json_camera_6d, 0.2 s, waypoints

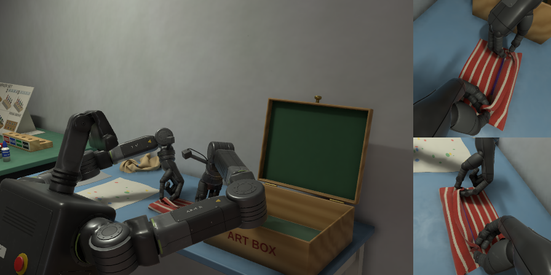R -24 237 1428, -22 97 -5, -8 4 100, 11, tips 16 36 123, 24 62 125, 6 61 125, -10 40 63, -21 39 57. L -151 213 1537, -45 82 -36, -85 -51 -11, 5, tips 17 -40 123, 24 -62 125, 6 -57 123, -10 -41 62, -22 -40 57. Base. Camera 615, -1 -97 -25
{"right": {"position": [-0.024, 0.237, 1.428], "rotation": [-0.971, -0.228, -0.073, -0.083, 0.036, 0.996], "gripper": 0.011, "thumb": [0.016, 0.036, 0.123], "index": [0.024, 0.062, 0.125], "middle": [0.006, 0.061, 0.125], "ring": [-0.010, 0.040, 0.063], "little": [-0.021, 0.039, 0.057]}, "left": {"position": [-0.151, 0.213, 1.537], "rotation": [0.274, -0.263, -0.925, -0.852, -0.513, -0.106], "gripper": 0.005, "thumb": [0.017, -0.040, 0.123], "index": [0.024, -0.062, 0.125], "middle": [0.006, -0.057, 0.123], "ring": [-0.010, -0.041, 0.062], "little": [-0.022, -0.040, 0.057]}, "base": [0.000, 0.000, 0.000]}

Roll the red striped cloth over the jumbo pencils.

{"right": {"position": [-0.023, 0.237, 1.429], "rotation": [-0.971, -0.228, -0.073, -0.083, 0.037, 0.996], "gripper": 0.024, "thumb": [0.015, 0.028, 0.124], "index": [0.024, 0.065, 0.125], "middle": [0.006, 0.065, 0.126], "ring": [-0.010, 0.040, 0.065], "little": [-0.021, 0.039, 0.058]}, "left": {"position": [-0.151, 0.213, 1.537], "rotation": [0.273, -0.263, -0.925, -0.852, -0.514, -0.105], "gripper": 0.029, "thumb": [0.014, -0.024, 0.125], "index": [0.023, -0.065, 0.125], "middle": [0.006, -0.070, 0.127], "ring": [-0.010, -0.041, 0.064], "little": [-0.021, -0.039, 0.059]}, "base": [0.000, 0.000, 0.000]}
